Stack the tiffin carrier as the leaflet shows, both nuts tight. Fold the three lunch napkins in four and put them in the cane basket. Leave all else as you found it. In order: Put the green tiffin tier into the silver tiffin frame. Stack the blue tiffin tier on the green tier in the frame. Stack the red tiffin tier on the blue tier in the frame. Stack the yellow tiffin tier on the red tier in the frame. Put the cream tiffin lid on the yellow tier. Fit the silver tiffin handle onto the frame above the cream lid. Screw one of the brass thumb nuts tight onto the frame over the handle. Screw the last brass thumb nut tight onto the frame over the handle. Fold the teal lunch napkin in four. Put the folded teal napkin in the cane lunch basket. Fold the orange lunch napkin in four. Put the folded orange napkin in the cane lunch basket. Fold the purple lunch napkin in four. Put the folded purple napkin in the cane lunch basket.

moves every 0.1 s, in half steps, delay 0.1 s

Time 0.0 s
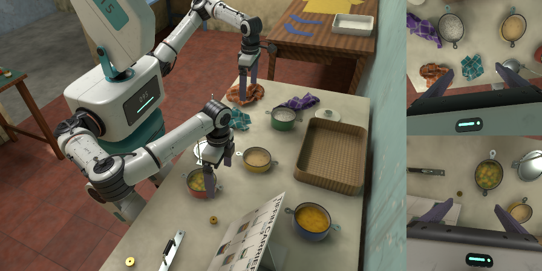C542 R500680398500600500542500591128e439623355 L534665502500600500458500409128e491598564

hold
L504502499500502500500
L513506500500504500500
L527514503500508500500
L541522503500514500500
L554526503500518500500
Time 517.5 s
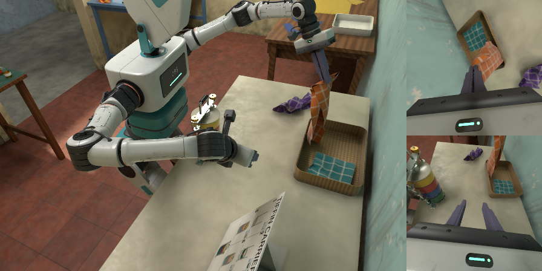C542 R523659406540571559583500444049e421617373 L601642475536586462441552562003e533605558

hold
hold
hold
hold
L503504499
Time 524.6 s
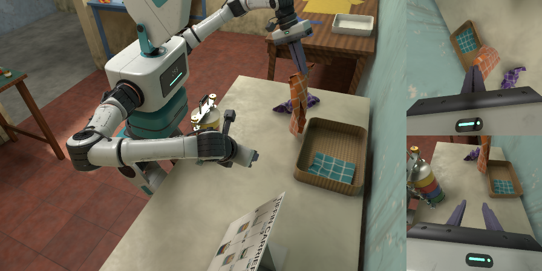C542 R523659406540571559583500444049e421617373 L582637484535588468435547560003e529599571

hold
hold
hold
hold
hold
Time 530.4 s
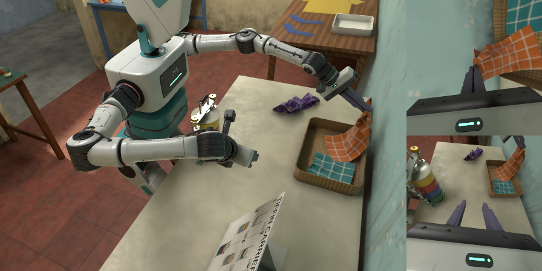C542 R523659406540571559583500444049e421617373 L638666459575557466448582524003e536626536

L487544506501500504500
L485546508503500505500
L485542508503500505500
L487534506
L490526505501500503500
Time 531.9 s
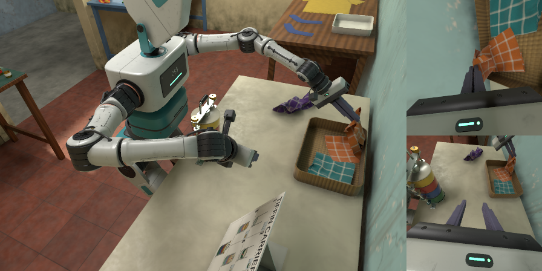C542 R523659406540571559583500444049e421617373 L632674462569564466443577528003e537626542

L488430504504506508500e494464500
L485430506504508508500e494462498
L485432508506508508500
L479432512506508508500
L473434512505508510500
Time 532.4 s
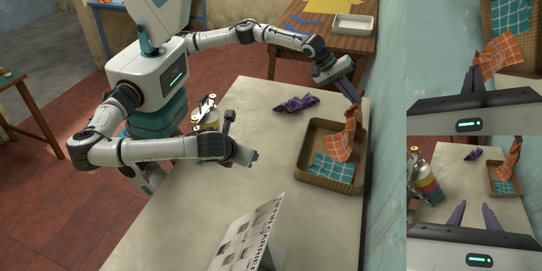C542 R523659406540571559583500444049e421617373 L628655464562570465440571536003e535616542

L469434517505508510500
L465436518507508511500
L465438518507508511500
L465442518507508511500
L461448521507508511500
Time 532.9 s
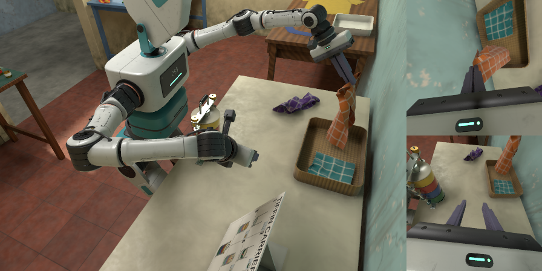C542 R523659406540571559583500444049e421617373 L618637469551578464436562545003e532608542

L454456525507508511500
L446470528509508509500e491468528
L441482533509510511500e495472540
L437492536511510512500e497480547
L435500537511510512500e499486548
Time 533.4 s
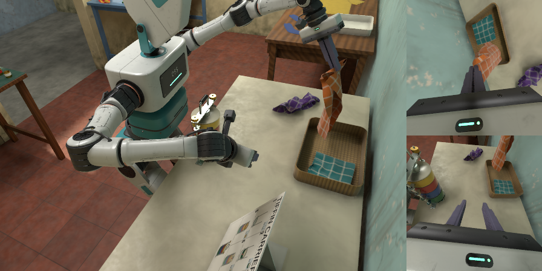C542 R523659406540571559583500444049e421617373 L601629478540586468435551556003e530600552

L439510532509508511500e500494544
L446518528507506511500e501500540
L456530525507506511500e503504535
L463538522508504509500
L466544518506502506500
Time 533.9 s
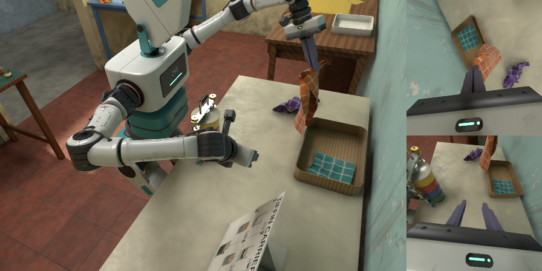C542 R523659406540571559583500444049e421617373 L589635484531591471434542562003e531600563

L467546516506502506500
L467542516506502506500
L467536516504498506500
L465528518504496506500
L460524518504494506500
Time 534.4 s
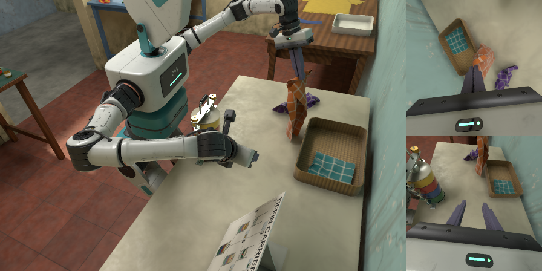C542 R523659406540571559583500444049e421617373 L580646489527593476432536564003e531603571

L458520520504494506500e492496523
L457516522504494506500
L457514522504492508500
L458512520504492508500
L456510519504492506500
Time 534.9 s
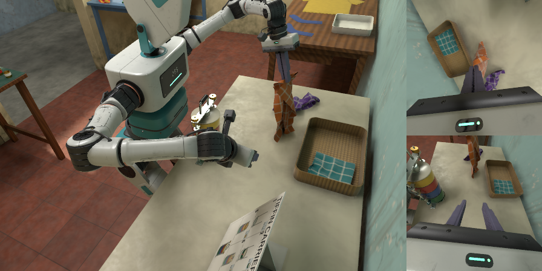C542 R523659406540571559583500444049e421617373 L568651494523595481426530560003e530603577

L455510521504492506500
L455512521504492506500e493492515
L458512520504492506500e492492512
L458514520504492506500e494496513
L458518520506492508500
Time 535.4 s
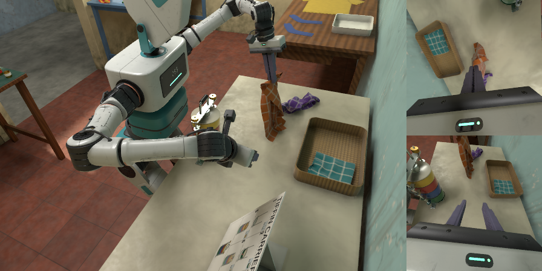C542 R523659406540571559583500444049e421617373 L555654500521597486420525555003e528602582

L458520520506492508500
L458524518504494508500
L460526518504494508500
L462526519504494508500
L463526517506494508500
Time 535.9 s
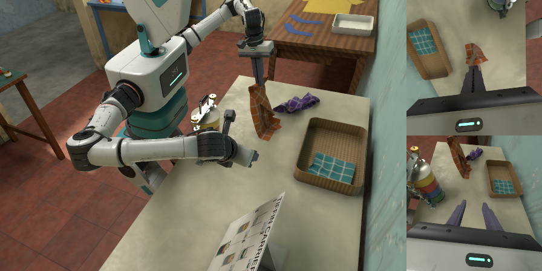C542 R523659406540571559583500444049e421617373 L544660505515599491415517550003e527604585

L463528517506494508500e497500508
L463528517504494508500
L465528516504494508500
L470534515504494508500
L475540511504496508500
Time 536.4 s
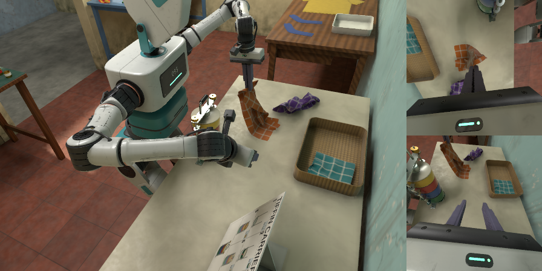C542 R523659406540571559583500444049e421617373 L534669510508600496411509546003e527605587

L480542508504496508500
L483544507503496509500
L485540506504496508500
L487536506503496505500e503508499
L492526504501496503500
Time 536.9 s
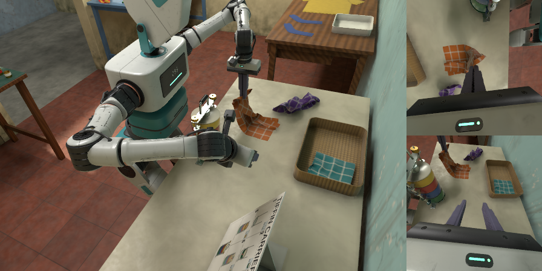C542 R523659406540571559583500444049e421617373 L530680512502600500409502542003e529609587

L495514503501498503500
L497506501
hold
hold
hold
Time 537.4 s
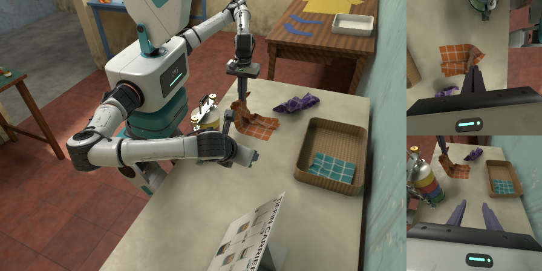C542 R523659406540571559583500444049e421617373 L529682512501600500409500542003e529610587

hold
hold
hold
hold
hold
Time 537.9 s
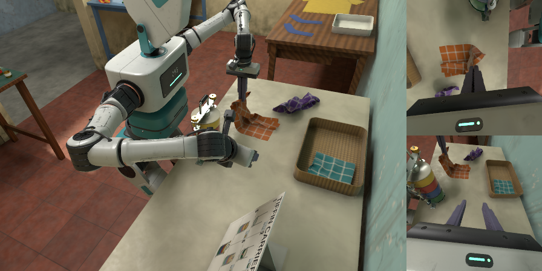C542 R523659406540571559583500444049e421617373 L529682512501600500409500542003e529610587

hold
hold
hold
L503492499
L505480497499502497500
L509462497497504495500
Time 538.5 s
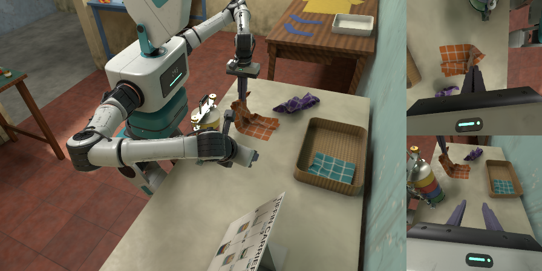C542 R523659406540571559583500444049e421617373 L529681512501600500409501542003e529609587

L515448494496504494500
R503500505 L518436491496506494500
R505500510503498499500 L520428490494508492500e487472502
R509500516508498496500 L521424488494508492500e485470499
R512500521510498495500 L521424488494506492500e489474496
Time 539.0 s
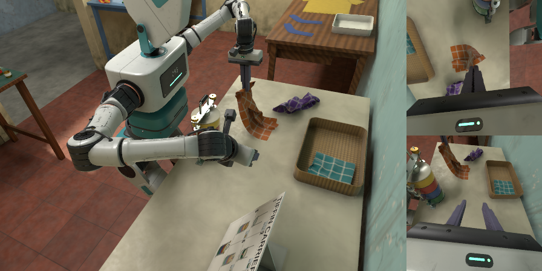C542 R523659408540569560583500445049e422617373 L534664510507600495412509547003e526603588

R514502528511496493500 L523426487494506492500e489476494
R516502533511496493497 L525428487494508492500
R518502534513496494500 L525428487494508492500
R521500532513496492500 L525430487495508490500
R519502532513496492500 L526432485493508489500
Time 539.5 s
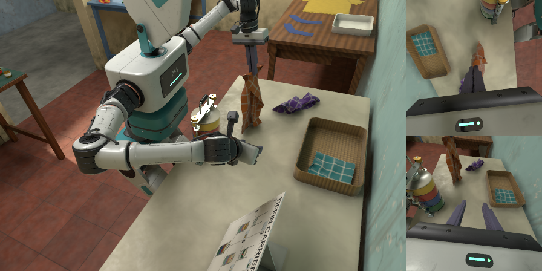C542 R529660417542559569585501448046e425620372 L541642506515598488417519553003e524597585

R518502534513496494500 L528434484492506491500e491478489
R520504534513496494500 L528436486494506492500e490478486
R522504535513498492500 L528440486495508490500e492482487
R520504534513498492497 L527442484493508489500e494484485
R520502534511496493500 L527444484492508491500e494484485
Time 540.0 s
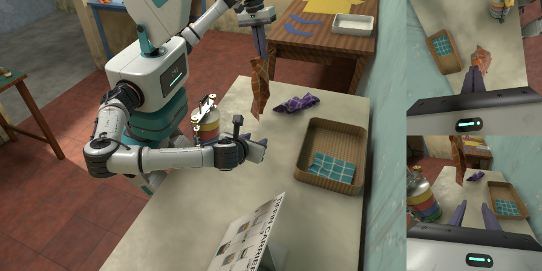C542 R534661426543548577587502451046e430624372 L548626502521596482423528557003e522592581

R522504535511496493500 L528448484494508492500
R522506535513496494500 L528452484495506490500
R522506535513496492500 L528456484493506489500
R522504535513496492500 L528460486492508491500
R522504535513496494500 L526464485492508491500
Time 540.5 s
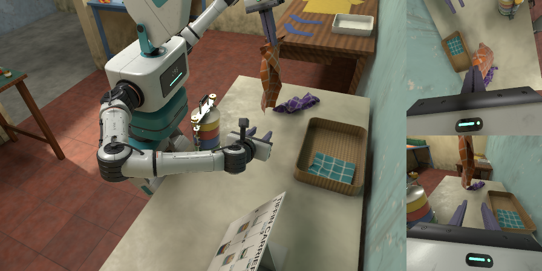C542 R540662436542536583589501455043e438630373 L556612498528593474429538560003e521589577

R525506534513498494500 L527468484493508489500
R524508535513498494497e531522508 L527472484495508490500
R522506535513496494500e532522511 L526478485494506492500
R521506532511496493500e528522511 L523486489494506492500
R520506528509498492500e524520510 L518490489494506494500
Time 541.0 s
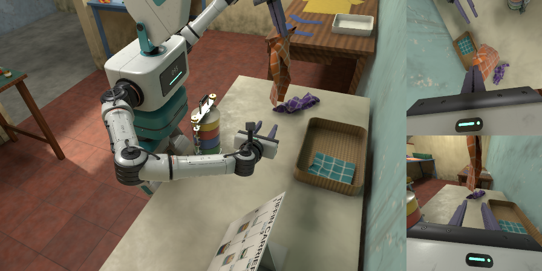C542 R547664446540522589591501458043e446636376 L564604494533588466438547563003e521588574

R514504521508498496500e518516508 L513490492
R508502513505500497500 L508496496499502497500
hold
L500500500499500497500
hold
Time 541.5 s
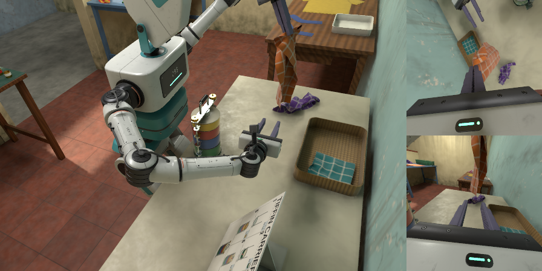C542 R549664449541517590591500459040e448639377 L566603492535587464440550563003e521589574

hold
hold
hold
hold
hold
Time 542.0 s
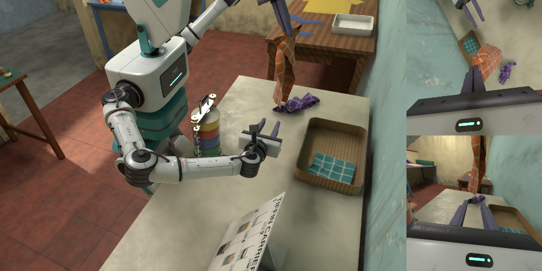C542 R549664449541517590591500459040e448639377 L566603492535586464441550563003e521589574

hold
hold
hold
R508502509503498499500
R513506519504496499497
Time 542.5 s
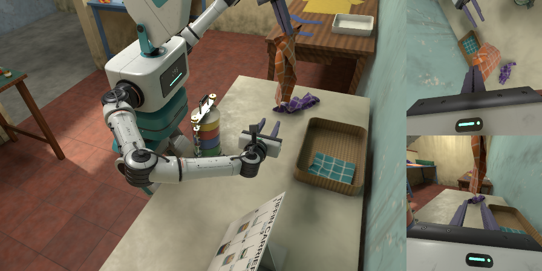C542 R549664449541517590591500459040e449639378 L565603492535586464441550563003e521589574

R519508532507494498500
R523508537509494497500
R524506542509496497500
R523504544510496495500
R522502543510494495500
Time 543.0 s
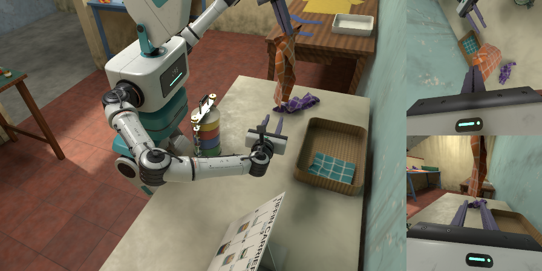C542 R555666460536508593593500464037e459646384 L565603492535586464441550563003e521589574

R518502542511494497500
R516498541511494497500e533516528
R514498540510494495496
R513496538510494495500
R511498535511494497495
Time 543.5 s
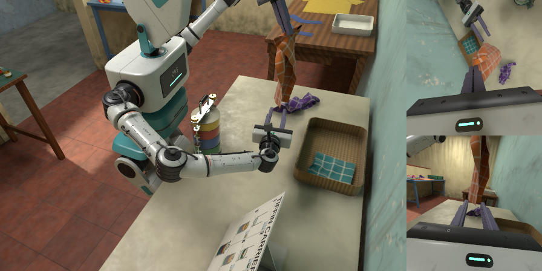C542 R559666471530498595595500470037e468652392 L565603492535586464441550563003e521589574

R512498534511494497500
R508496532509494497500
R504496525508496496500
R504498514505498497500
R502500507
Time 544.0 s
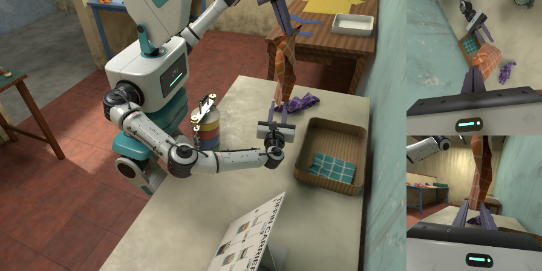C542 R561665479525489596597500475032e473656399 L565603492535586464441550563003e521589574

hold
R500500500
R501500498500500500486
hold
hold
hold
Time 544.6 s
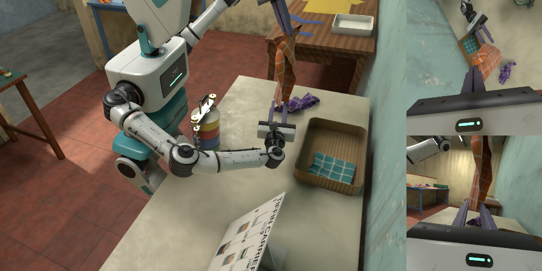C542 R562665479524488596597500475032e473656399 L565603492535586464441550563003e521589574

hold
hold
R500500500500500500482
hold
hold
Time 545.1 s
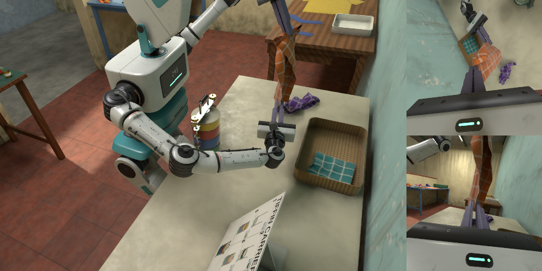C542 R562665479524488596597500475002e473656399 L565603492535586464441550563003e521589574

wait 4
R499500497 L500504500499498502500
R496500494496500501500 L499508502499496502500
R489500488491500503500 L497518503499492502500e499498510
R485500482488502504500 L494526504501488504500
R480502477484502505500 L491532503500484506500
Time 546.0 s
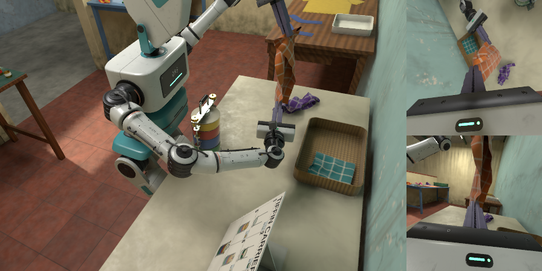C542 R560665477525493597597500475002e471653395 L565606493535587465437550559003e521589576

R477502473481502506500 L492540506498480506500
R475504473479502508500 L491548508498478506500
R472506472478502510500 L487552508499478508500
R472506470476502509500 L487554508499476510500
R472508470476502509500e474444477 L487556508499474510500e501506511
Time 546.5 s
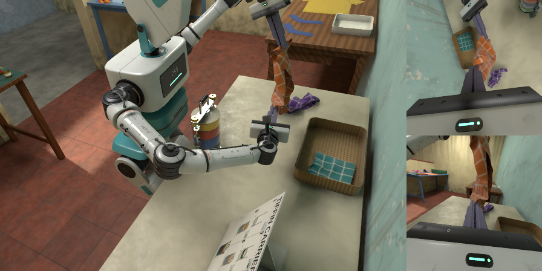C542 R553666470527513595596502472002e463642386 L562618495536589471423546545003e523593580

R472510472476502509500 L487558508499474508500
R472510472476502509500 L485556508499474508500
R473512472476500509500 L485558508499474510500
R475514475478500510500 L484558509499474510500
R475516475479502508500 L486560510499474508500
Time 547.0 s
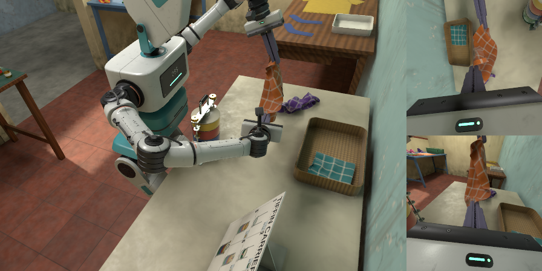C542 R546669462527537589595503470002e456628382 L558634497535591479411539523003e524595582

R475516475477502507500 L487560508499474508500e503506503
R478518478479502508500 L487558506497474508500
R480518479479502508500 L487556506497474508500
R482520479479502508500 L487558506499474510500
R481520481479502508500 L487560506499474510500
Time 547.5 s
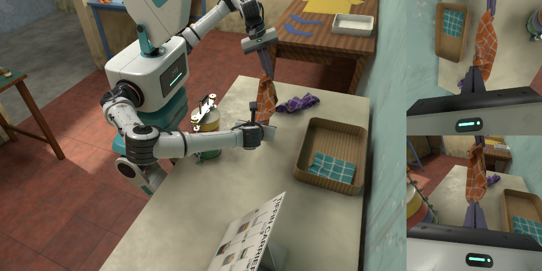C542 R539674455526556579594503467002e451619381 L554651499532594486405532499003e526598582

R483522482480502508500 L489558507499474508500
R485524482480502508500e501466511 L489558507499474508500e506508496
R487526481480502508500 L490558505497474508500
R487524481480502508500 L492556504497474508500
R491524484481502506500 L494554504499474510500
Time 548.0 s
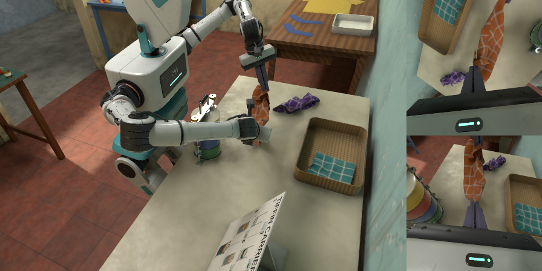C542 R535680450523572566593503464002e451611383 L551667501527596493407524474003e528602580

R493526483481502506500 L495554503499474510500
R495528484481502506500e510494508 L497554501497474508500
R499528485483502507500e512498508 L499552502497476508500
R501530485483502507500e516500509 L500550500497476508500
R503530484484502505500e516502509 L502550501499474508500
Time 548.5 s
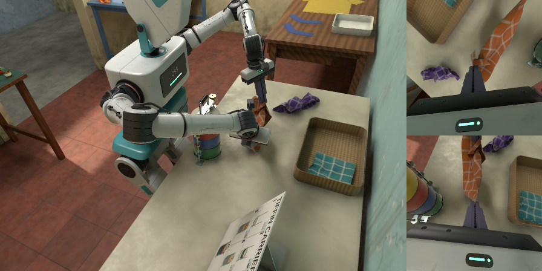C542 R534688445519583552593502462002e454609386 L551682501520598497414516451003e532607577

R505530485484502505500e519500513 L505548497499474508500
R509530484485502506500e521502513 L507546498497474508500
R513530487485502506500e523510512 L508546496497474508500
R513532485486502504500 L510544495497474508500
R518532485486502504500 L515542494497474508500
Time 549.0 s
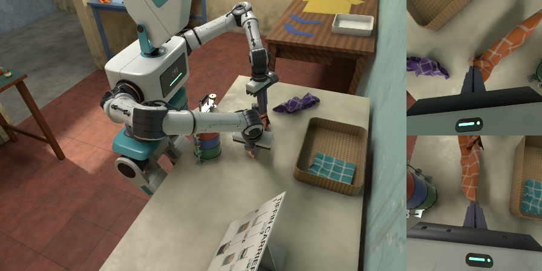C542 R536696442515591539592502460002e460610390 L552696500513599500428509431003e535613573

R521532486488500504500 L517540493497474508500e508516482
R523532487489500503500 L517538493499474508500
R525530487491502503500 L518532491497476508500
R527528488491502503500e528522518 L520530490498478506500
R527526490493502502500e524532510 L520526490498480506500
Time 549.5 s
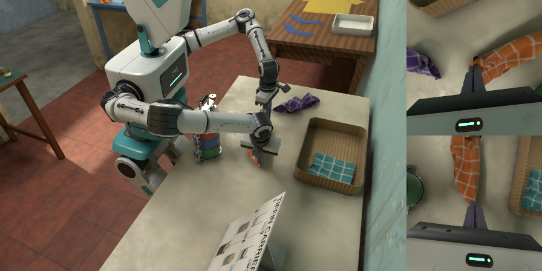C542 R542705438512595529591501460002e469614396 L557706498505600500447503416003e537619568

R522522490496502501500 L518520491498484506500
R520516492 L517514493499486504500
R515510494498500499500 L512508496499490502500
R509508497 L505506497500494500500
L503504499500498500500
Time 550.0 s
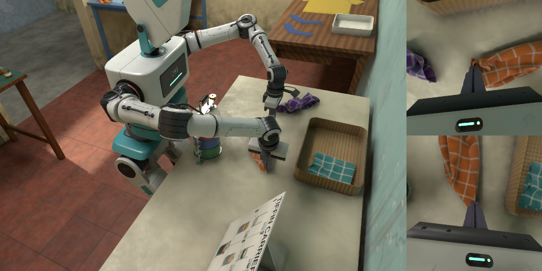C542 R548710436511596525591500459002e473619398 L561711497501600500458500409003e538622565

hold
hold
hold
hold
L503500505500500500510
L504498508500500500521
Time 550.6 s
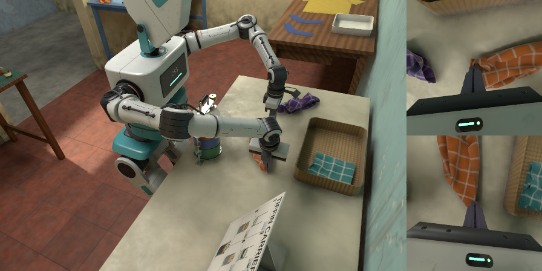C542 R548710435511596525591500459002e473619398 L562711497501600500458500409003e538622565

L505498510
L505498510500500500519
L505498510
L503498509
hold
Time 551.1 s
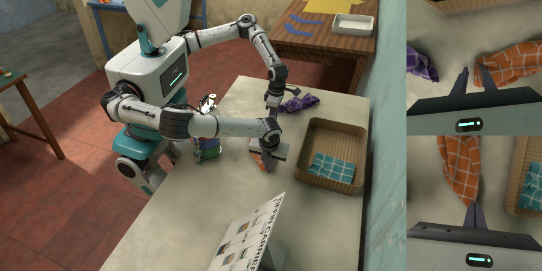C542 R548710435511596525591500459002e473619398 L563710499501600500458500409036e538622567

L501498503
L502492501500506500500
L502484501500514500500
L501474498500520500500
L501468496500524500500
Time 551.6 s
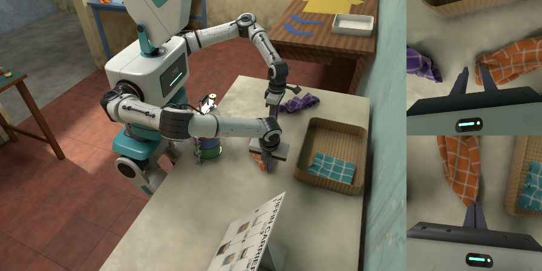C542 R548710435511596525591500459002e473619398 L563707500501600500450500413036e538621568

L504468495500526500500
L506470494500526500500e497482489
L506470489502526501500e497486489
L507470485502526501500e499492485
L508472484500526500500
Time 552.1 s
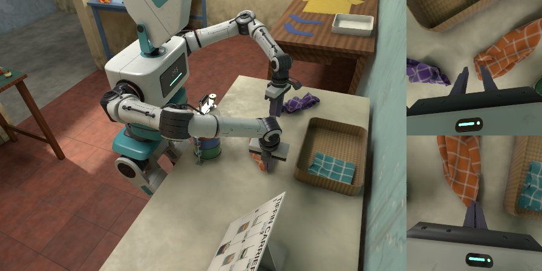C542 R548710435511596525591500459002e473619398 L565698497500600500430500429036e537618566

L508472482500526500500
L508478484500520500500
L506484487500514500500
L503492492500508500500
hold
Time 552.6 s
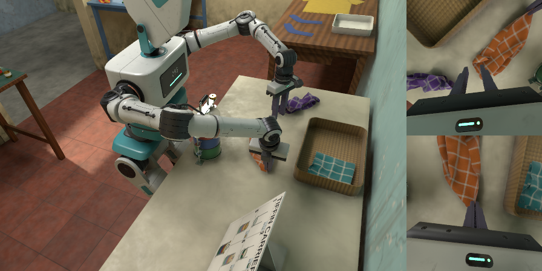C542 R548710435511596525591500459002e473619398 L567693493500600500419500442036e537617562

hold
hold
L497500501500504500500
L495500503500510500500
L491498503500518500500
L487498502500526500500
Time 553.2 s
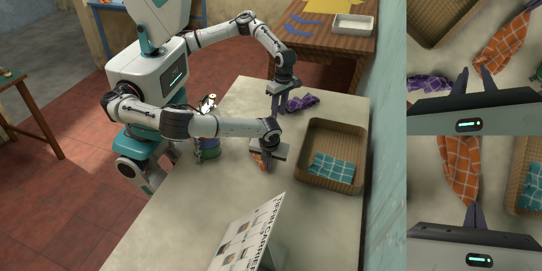C542 R548710435511596525591500459002e473619398 L566693494500600500416500446036e537617563

L482498503501532498500
L480500502500536500500e498496512
L480500502500538500500e498496512
L480500504500538500500e499498510
L478502503500536500500
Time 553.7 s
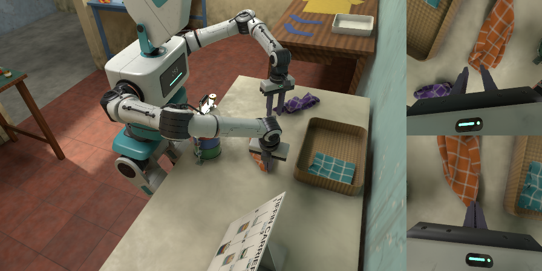C542 R548710435511596525591500459002e473619398 L561692494501600500403501477036e537616566

L478502501500536500500
L480504502500538500500
L480504504500538500500
L480506504500538500500
L480506502500538500500
